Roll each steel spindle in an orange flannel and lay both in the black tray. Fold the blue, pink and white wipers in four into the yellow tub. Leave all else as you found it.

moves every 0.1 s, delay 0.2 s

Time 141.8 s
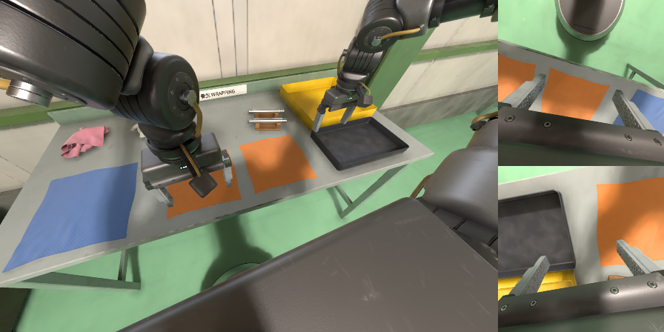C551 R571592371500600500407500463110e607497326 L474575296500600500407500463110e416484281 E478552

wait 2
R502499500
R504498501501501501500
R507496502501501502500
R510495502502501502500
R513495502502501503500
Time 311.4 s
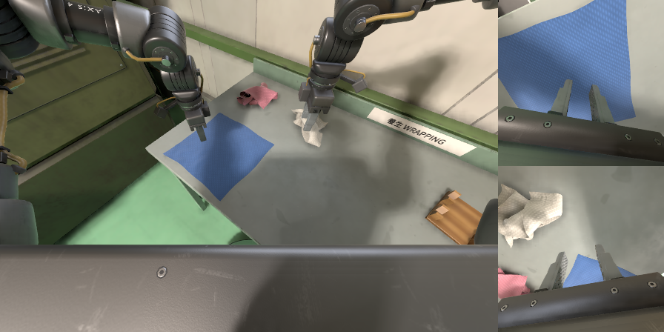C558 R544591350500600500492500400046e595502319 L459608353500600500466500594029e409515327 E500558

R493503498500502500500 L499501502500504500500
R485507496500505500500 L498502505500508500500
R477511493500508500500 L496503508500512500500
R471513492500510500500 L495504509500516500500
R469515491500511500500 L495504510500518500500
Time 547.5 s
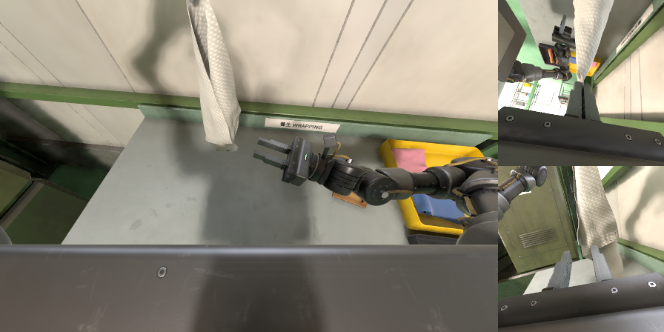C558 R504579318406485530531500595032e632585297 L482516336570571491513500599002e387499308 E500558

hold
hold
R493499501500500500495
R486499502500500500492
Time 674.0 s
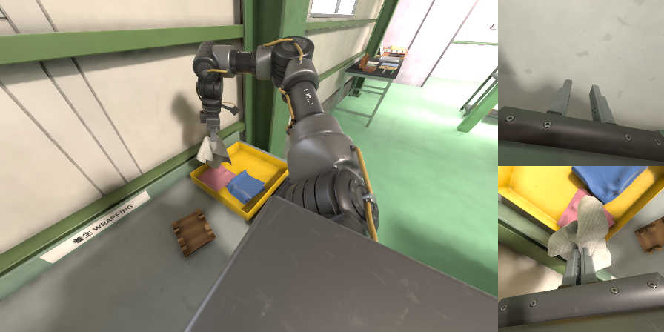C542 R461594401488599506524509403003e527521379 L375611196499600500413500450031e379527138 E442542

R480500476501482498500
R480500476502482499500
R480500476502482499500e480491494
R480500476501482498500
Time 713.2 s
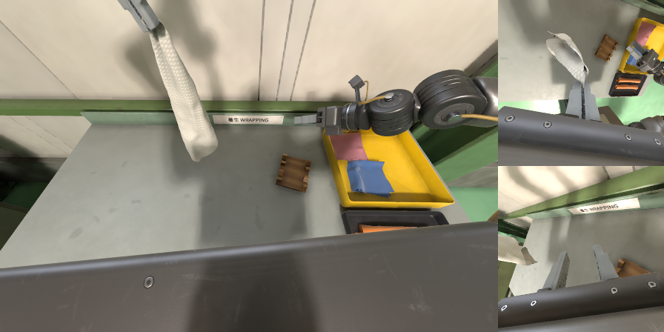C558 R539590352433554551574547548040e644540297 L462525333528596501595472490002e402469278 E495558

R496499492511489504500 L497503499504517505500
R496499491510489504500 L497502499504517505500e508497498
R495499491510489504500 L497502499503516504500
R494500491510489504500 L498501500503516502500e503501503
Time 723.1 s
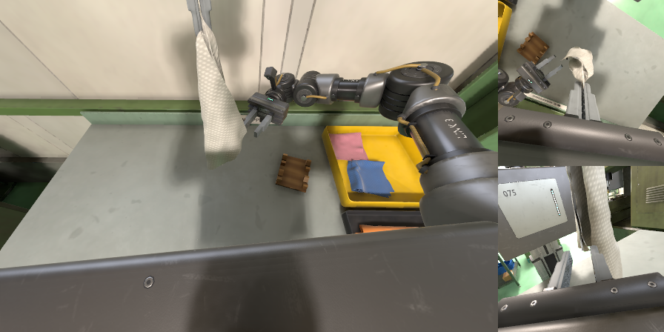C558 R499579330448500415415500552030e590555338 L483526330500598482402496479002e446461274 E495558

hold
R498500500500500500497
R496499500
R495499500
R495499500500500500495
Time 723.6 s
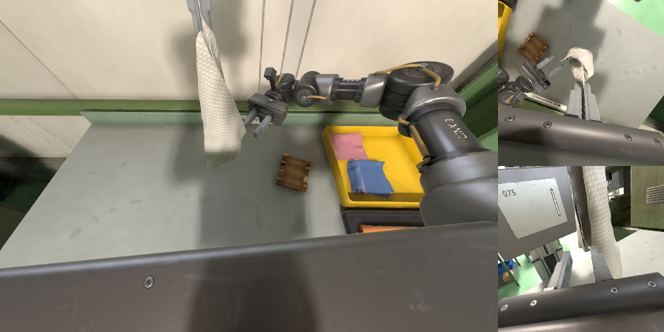C558 R499579330448500415415500552030e590555338 L483526330500598482402496479002e446461274 E495558

R496500498
R497500495
R497500494
R497499495
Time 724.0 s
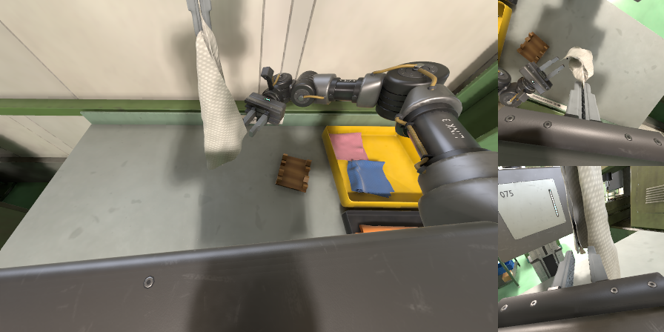C558 R497579330448500415415500552022e589556338 L483526330500598482402496479002e446461274 E495558

R497500495
R497500495500500500497
R498500496
hold
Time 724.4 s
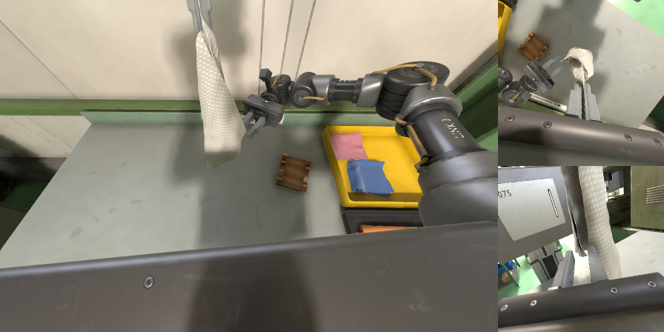C558 R496579328448500415415500552022e589556338 L483526330500598482402496479002e446461274 E495558

hold
R500500500500500500491
hold
R500500500500500500490
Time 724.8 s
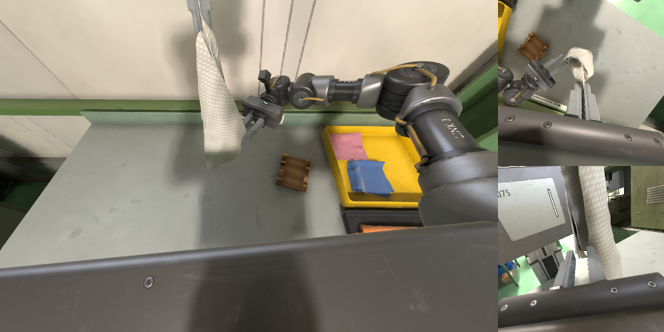C558 R495579327448500415415500552019e589556338 L483526330500598482402496479002e446461274 E495558

hold
hold
hold
hold
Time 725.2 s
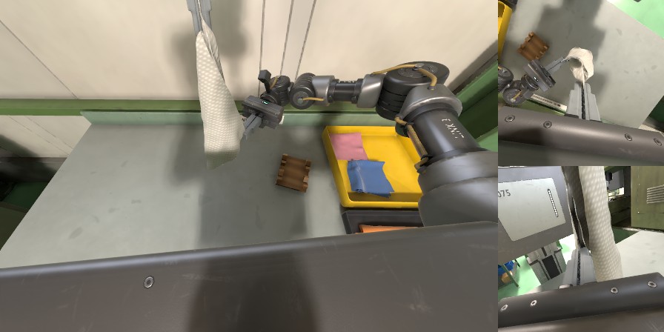C558 R496579327448500415415500552002e589556338 L483526330500598482402496479002e446461274 E495558

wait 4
R501499500501501498500 L498499500500497501500
R503499500503503496500 L496499500500494501500
R505498500504504494500 L494500499501491500500
R506497501505504493500 L492501499501489500500
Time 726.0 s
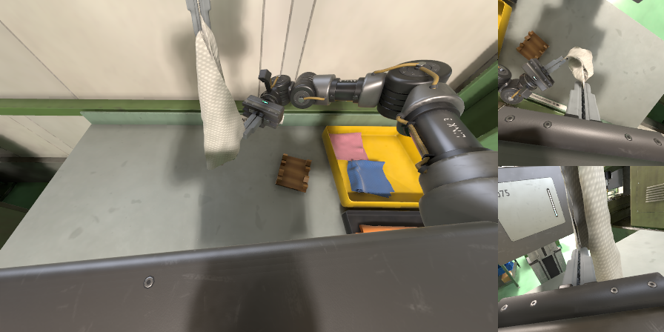C558 R496579327447501415415501553002e589555338 L482526330499598482403495476002e446461273 E495558

R506497501505504492500 L491501499501488500500
R506498501505504492500 L491502500501488500500
R506498500505504491500 L491502500501488500500
R507497501506504491500 L491502500501487500500
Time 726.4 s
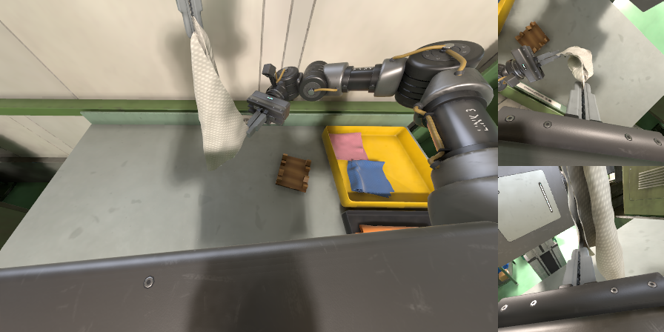C558 R498578327443513419419506558002e594546337 L479526330502599484408496461002e442461273 E495558

R506497501506505491500 L491503499501487500500
R505498500505505492500 L491503499501487501500
R505498500505504492500 L491504499501487501500
R506498501505504492500 L492504500502487501500e485501503
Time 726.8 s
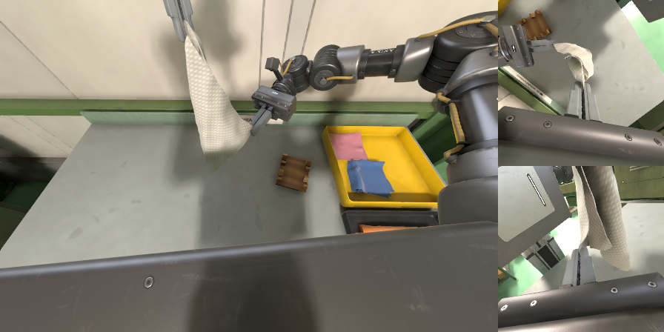C558 R501577328440526424424511564002e597536335 L475528330505599486417496445002e436460273 E495558

R505497501505504491500 L491505500501488500500e483503506
R504498501505505491500 L490505500501488500500e484504507
R504497501505505492500 L490506499501487501500e484505507
R505497501505505492500 L491506499501487501500e483505508
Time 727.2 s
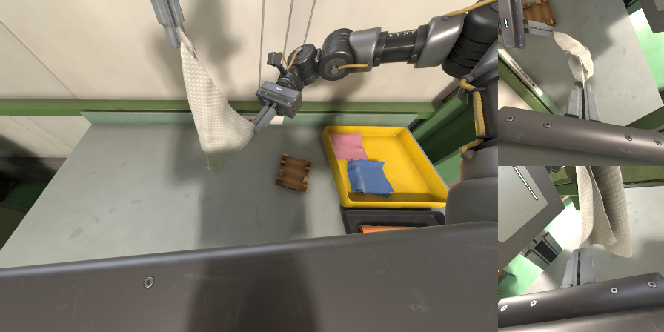C558 R503576328440539430430515569002e599527332 L472530330507599488428497430002e430461274 E495558

R504497500505504491500 L491506499501487501500e483506509
R503498500506504491500 L491506499501488501500e482507510
R503498501506504491500 L490507499501488501500
R503497501505505492500 L490508499500487501500
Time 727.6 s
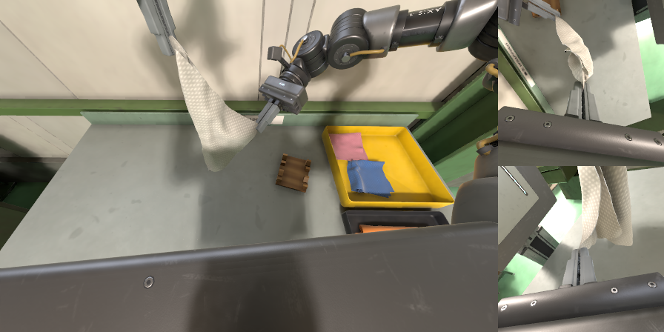C558 R505575328441551438436518575002e600518329 L468532329507599491443497418002e423463278 E495558

R502498500505505492500 L490508499500487501500
R502498500505504492500 L491508499501488501500
R502497500505504491500e493478492 L490508499501488501500
R501497501505505491500 L489509499501487501500
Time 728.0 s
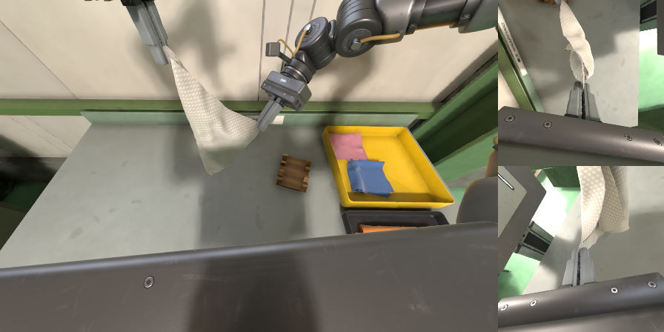C558 R506575328443562446444519581002e600510326 L464536329507600493459497409002e417466280 E495558

R500498500505505492500 L489509499501487500500
R500498500505504492500 L490510499501487501500
R500498501505504492500 L490510499500487501500
R500497501505505491500 L490510499500487501500
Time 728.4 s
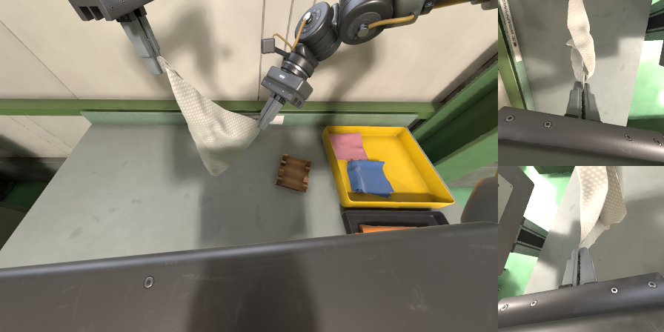C558 R506574329448572454452519585002e598502323 L459539329507600496476498403002e411468281 E495558

R499497500505505491500 L490510500501488501500
R498497500506504491500 L489511499501488501500
R499498500506504492500 L489511498500488501500
R498498500505505492500 L490512499500487501500
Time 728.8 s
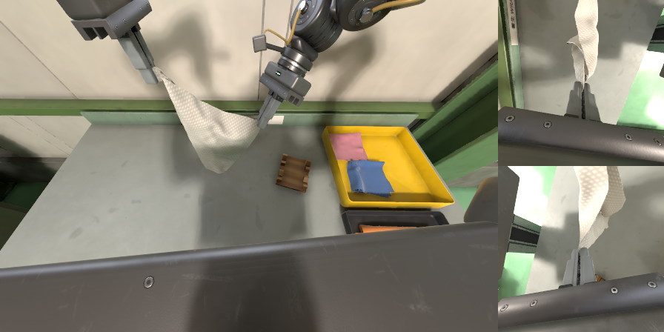C558 R506573329455582463460519590002e594495320 L455544329506600498494498400002e405470282 E495558

R498498500505505492500 L491512499500487501500
R498497501505504492500 L491512499500487501500
R497497500505504492500 L490512499500488501500
R496498500505505491500 L489512499500488501500
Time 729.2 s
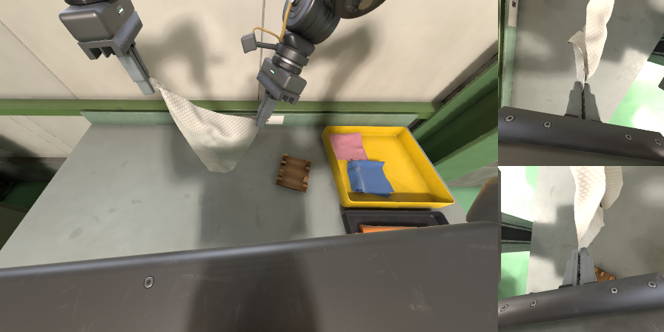C558 R505572329463589472468516593002e588489317 L451549328505600499513498401002e400473284 E495558

R496498500505505491500 L489513499500487501500
R497497501505505492500e478484489 L490513499500487501500
R497497500505504492500 L491514499500487502500
R496498500505504492500 L492513498500488502500
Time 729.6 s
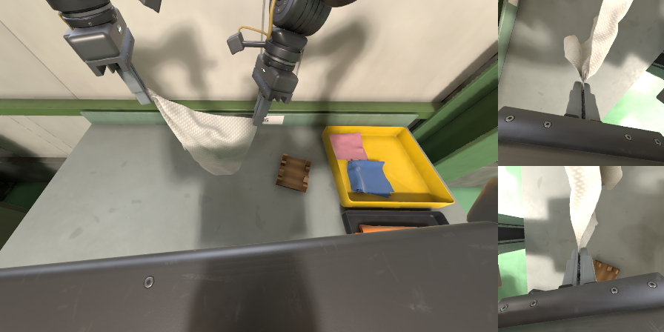C558 R504571329473594481476513596002e580483314 L446554328504600500531499405002e396476285 E495558

R496498500506505491500 L492513499500488501500
R495497500506505491500 L492514499500487501500
R495497500505504492500 L491514499500487501500e494505502
R495498500505504492500 L492514499500488501500
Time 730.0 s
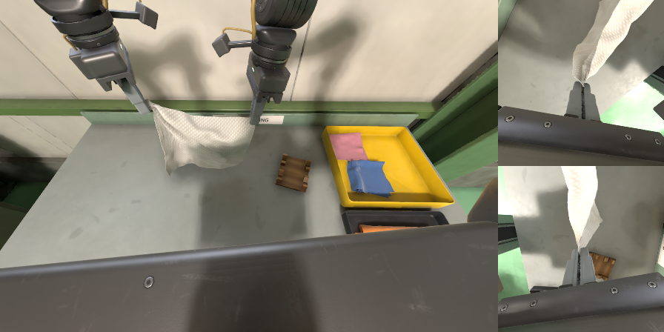C558 R502570329484598490483508598002e571477310 L443560327502600500547499412002e393479287 E495558

R496498500505504492500 L494512499500489501500
R497498500504504493500 L495512499500490501500
R497499500503503495500 L495509499500491501500
R498499501503502497500 L497506499500494500500
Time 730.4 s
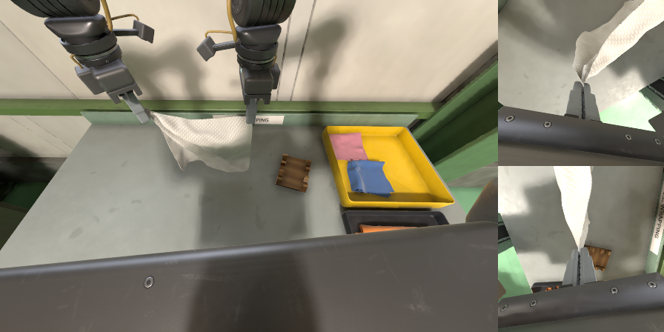C558 R500569330495600497490502599002e561473306 L440566327500600500562500421002e391481288 E495558

R499499501502501498500 L499503500500497500500
hold
hold
hold
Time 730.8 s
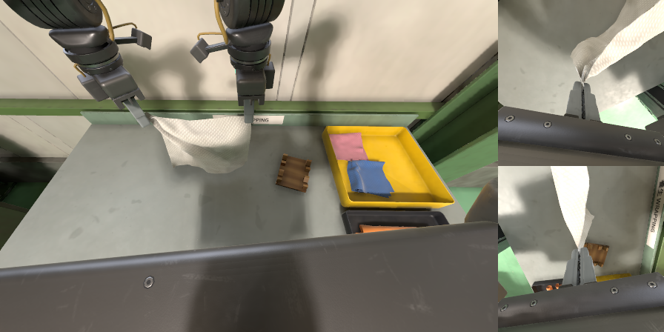C558 R500568330500600500492500600002e556472303 L439568327500600500567500426002e390483289 E495558

hold
hold
hold
hold
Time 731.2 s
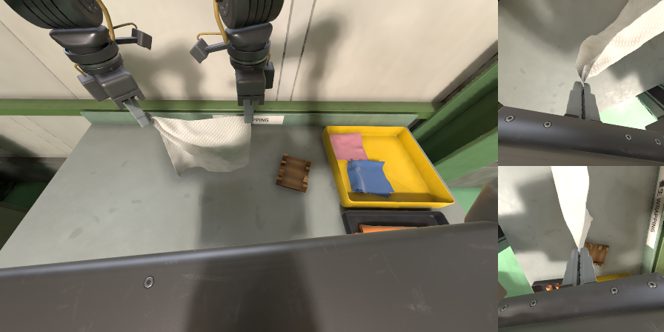C558 R500568330500600500492500600002e555472303 L439568327500600500567500426002e390483289 E495558

hold
hold
hold
hold
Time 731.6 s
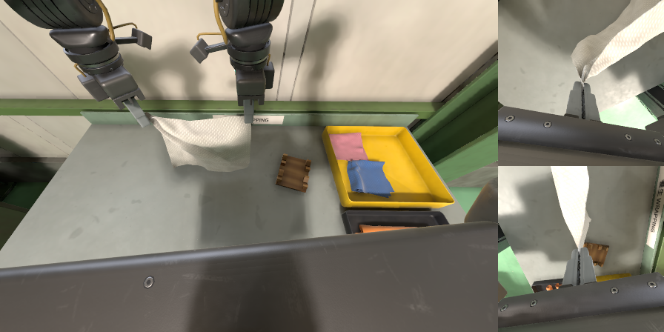C558 R500569330500600500492500600002e555472303 L439568327500600500567500426002e390483289 E495558

hold
hold
hold
hold
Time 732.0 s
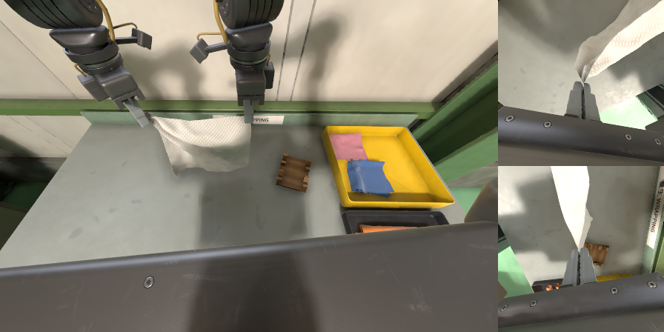C558 R500569330500600500492500600002e555472303 L439568327500600500567500426002e390483289 E495558

hold
hold
hold
hold
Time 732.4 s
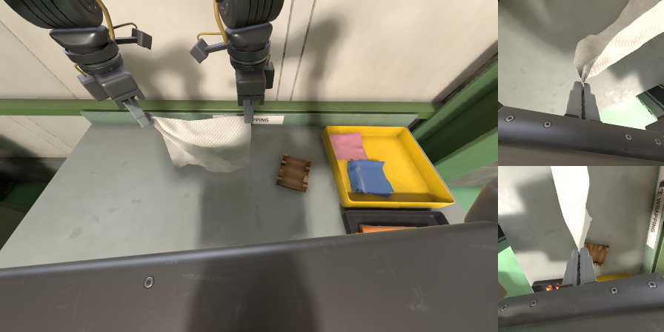C558 R500569330500600500492500600002e555472303 L439568327500600500567500426002e390483289 E495558

hold
hold
hold
hold
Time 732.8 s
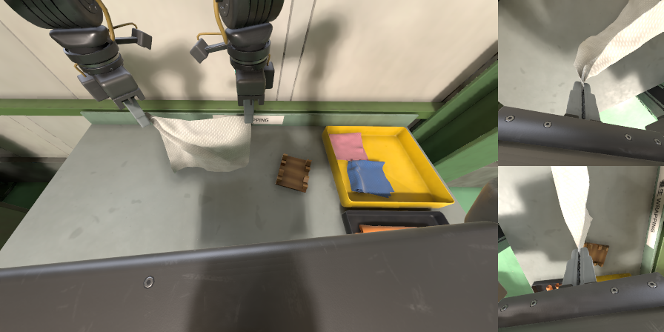C558 R500568330500600500492500600002e555472303 L439568327500600500567500426002e390483289 E495558

hold
hold
hold
hold
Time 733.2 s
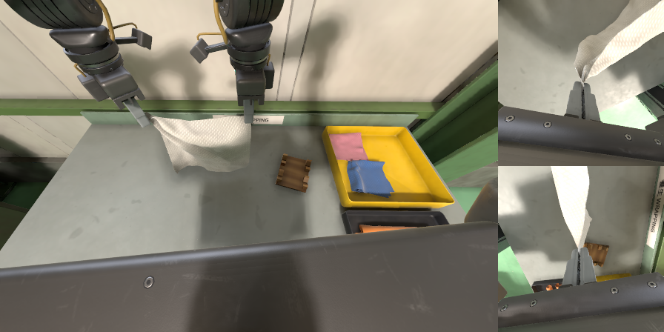C558 R500568330500600500492500600002e555472303 L439568327500600500567500426002e390483289 E495558

hold
hold
hold
hold
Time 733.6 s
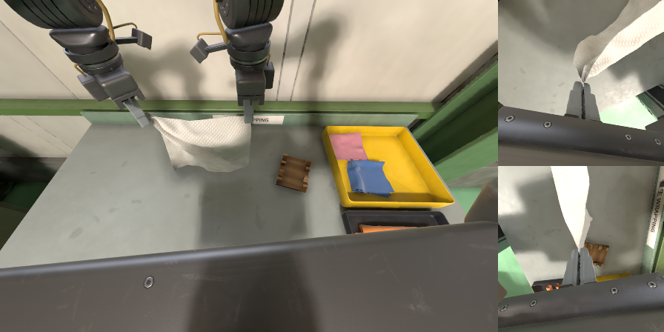C558 R500569330500600500492500600002e555472303 L439568327500600500567500426002e390483289 E495558

hold
hold
hold
hold
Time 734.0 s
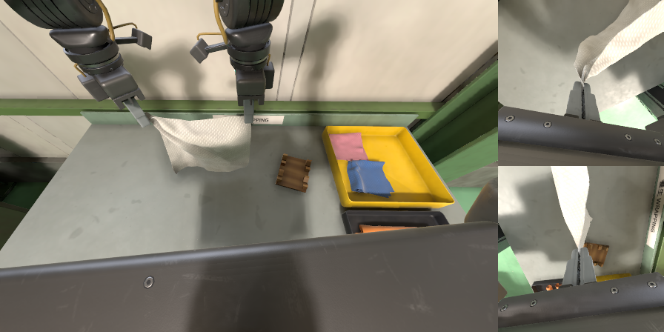C558 R500569330500600500492500600002e555472303 L439568327500600500567500426002e390483289 E495558

L498500500500501500500
L497500500500502500500
L496500499500503500500
L497500499500503500500
L497500500500503500500
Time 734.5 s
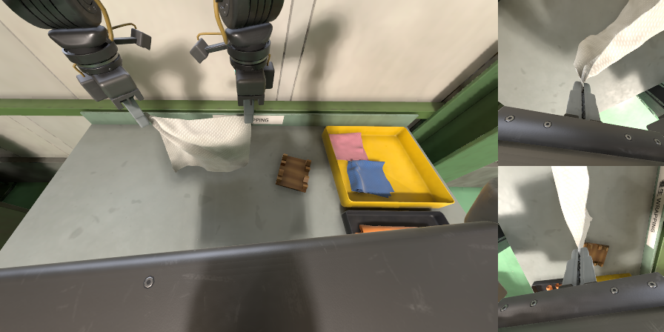C558 R500569330500600500492500600002e555472303 L438568327500600500566500425002e389483289 E495558

L497499500500503500500
L496499500500502500500
L496500499500502500500
L496500499500503500500
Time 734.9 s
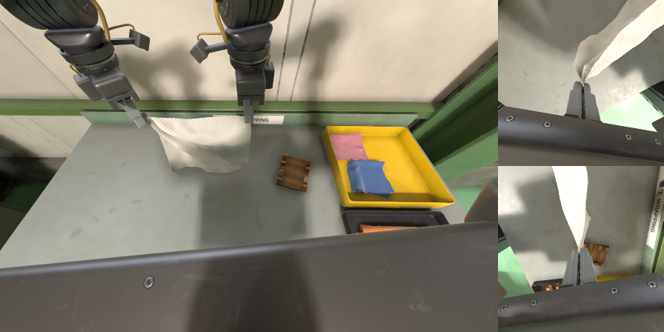C558 R500568330500600500492500600002e555472303 L437568327500600500563500422002e389483288 E495558

L497500500500503500500
L497500500500503500500
L497500500500503500500
L497500500500503500500
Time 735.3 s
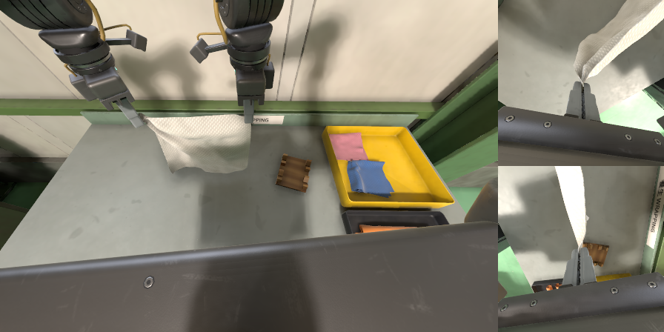C558 R500568330500600500492500600002e555472303 L435568327500600500560500420002e387484288 E495558

L496499500500503500500
L496499499500503500500
L497500499500503500500
hold
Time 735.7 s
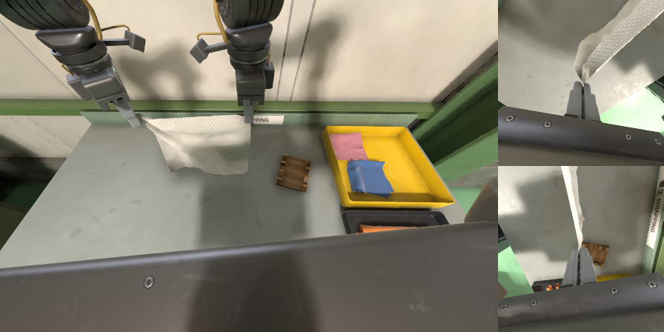C558 R500569330500600500492500600002e555472303 L434568327500600500556500417002e386484287 E495558

L499500500
hold
hold
hold
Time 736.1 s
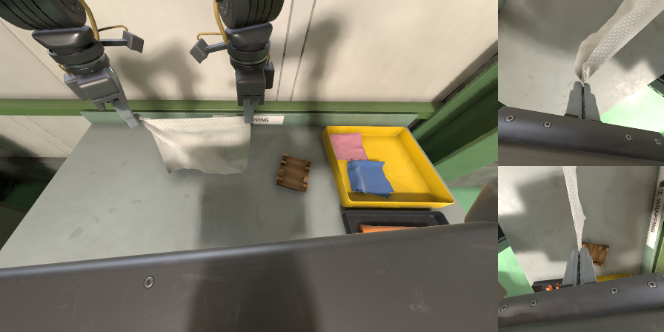C558 R500568330500600500492500600002e555472303 L433568326500600500554500416002e386484287 E495558

hold
hold
hold
hold
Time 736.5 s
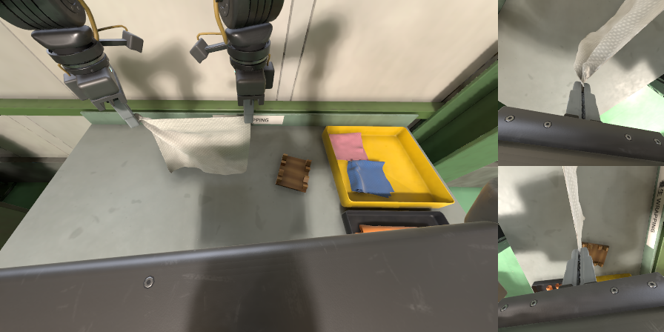C558 R500568330500600500492500600002e555472303 L433568327500600500554500416002e386484287 E495558

hold
hold
hold
hold
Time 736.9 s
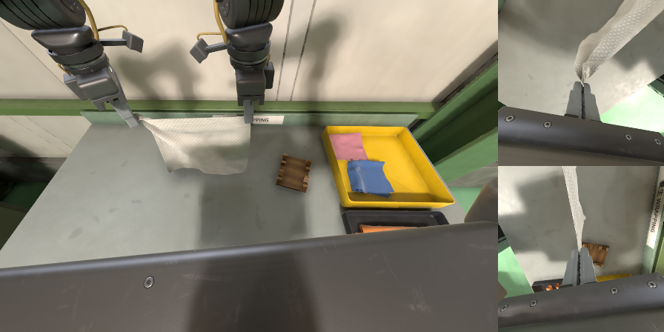C558 R500568330500600500492500600002e555472303 L433568327500600500554500416002e386484287 E495558

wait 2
R500504498 L500504498
R500509496 L501509496
R500515495 L501515494
R501518495 L501518494
R501520497 L500520495
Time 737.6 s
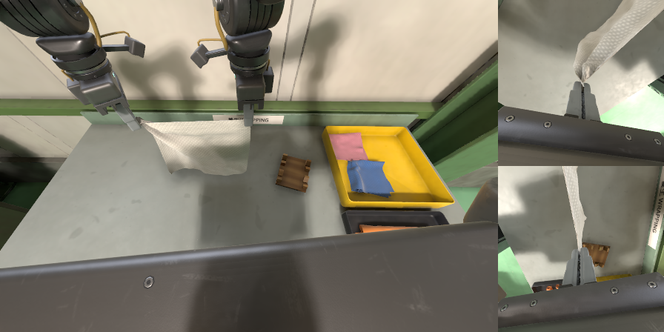C558 R500571329500600500492499600002e555473304 L433571325500600500554500416002e385485287 E495558

R500519501 L500520497501500500500
R500518506 L500520502
R500516511 L500518507
R500514515 L500516513
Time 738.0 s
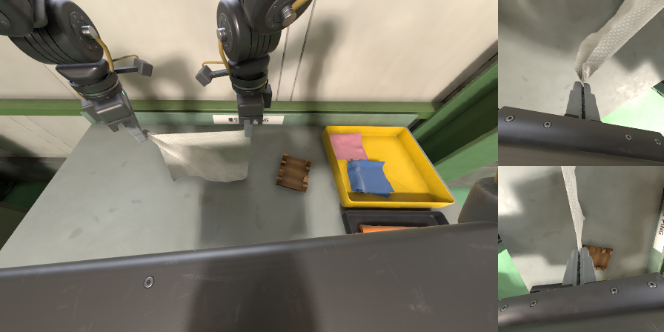C558 R500579328500600500492500600002e554476308 L433579324500600500554500416002e383489290 E495558

R500512517 L499514516
R499511518 L499512518
R499511518 L499511518e507506511
R500511517 L499511517e507505510
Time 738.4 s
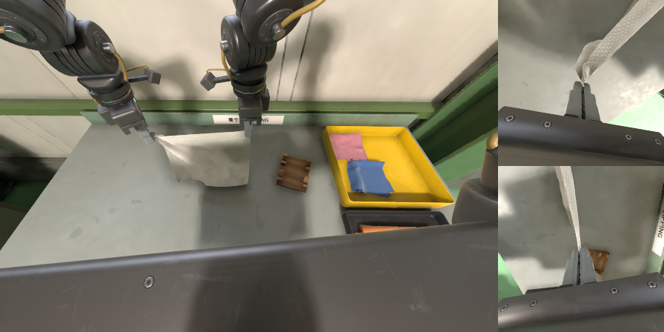C558 R499585334500600500492500600002e552481313 L433586329500600500554500416002e384493295 E495558

R500511517 L499511517
R499511517 L499511518
R499511517e498516513 L499512518
R499512517e499517514 L499512518
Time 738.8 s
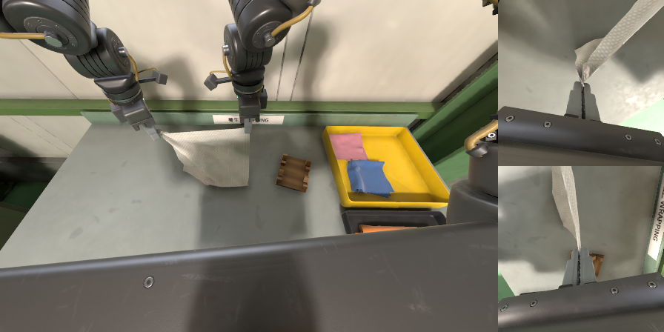C558 R499590342500600500492500600002e550485317 L432591337500600500554500416002e387496300 E495558

R500512517e499518513 L500512517
R500512517e499518513 L500512517
R500512516e498517511 L499512517e504514511
R499512516e495515509 L499512517e502518512
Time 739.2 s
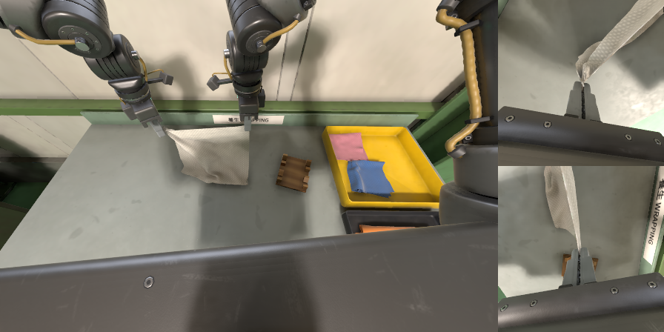C558 R499595349500600500492500600002e549492322 L432596344500600500554500416002e390500305 E495558

R499513516e496516510 L499513516e503517512
R499513516e497518511 L499513517
R500513516e497518510 L499513517
R500512517 L499513517
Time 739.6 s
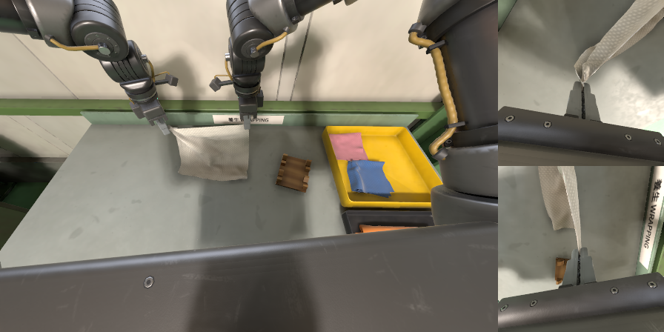C558 R499600356500600500492500600002e548499326 L432601351500600500554500416002e392507310 E495558

R500512517e495516507 L499512516
R499512516e496518508 L499512516
R499512516e495517507 L499513517
R499511517e493516506 L499512518e508515510
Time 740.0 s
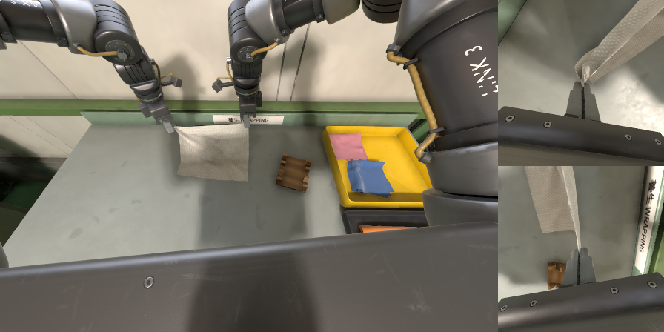C558 R498605363500600500492500600002e546506330 L431607358500600500554500416002e395511314 E495558

R500511517e493518506 L499512518e506518510
R500511517e493519506 L499511517e508516509
R499512517e492519505 L499511517
R499511517e491520505 L499511518
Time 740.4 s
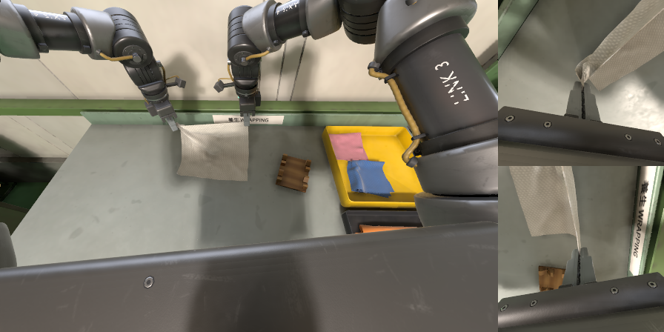C558 R498610370500600500492500600002e544513333 L431612366500600500554500416002e398517318 E495558

R500510517e491520505 L499511518
R500510516e491520504 L499511516
R499510514e491520503 L500509514
R499508511 L500507511
